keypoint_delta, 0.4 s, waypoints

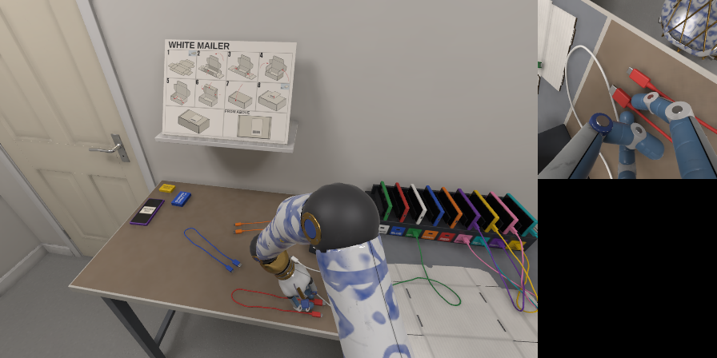R 127 703 358, 55 83 -9, -82 56 14, 23, tips 0 28 102, 13 7 147, -13 7 147. Base. Camera 721, 0 60 80, 100 0 0

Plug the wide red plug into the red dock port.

R504500498505498500497503502t500501500i501505501m500504501 B500500500
